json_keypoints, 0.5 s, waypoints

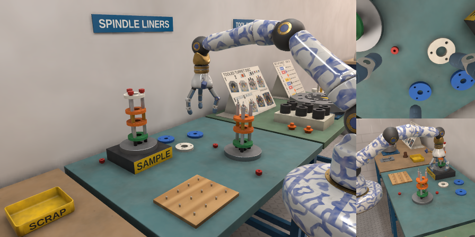R 640 -26 1003, 0 1 -100, 95 32 0, 96, tips 0 -56 147, 48 28 147, -48 28 146. Base. Camera -78 755 1289, 71 -64 -29, -68 -73 -4
{"arm": {"points": [639.8, -26.5, 1123.2, 584.8, -43.9, 1003.1, 694.5, -7.4, 1003.3], "thumb": [0.0, -55.8, 146.7], "index": [48.3, 27.8, 147.0], "middle": [-48.5, 27.7, 146.4]}, "base": [0.0, 0.0, 0.000]}

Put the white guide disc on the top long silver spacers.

{"arm": {"points": [705.5, 17.1, 978.5, 647.4, 22.9, 858.7, 763.1, 12.7, 858.4], "thumb": [0.0, -56.0, 146.8], "index": [48.6, 28.0, 147.0], "middle": [-48.8, 27.8, 146.4]}, "base": [0.0, -0.1, 0.000]}
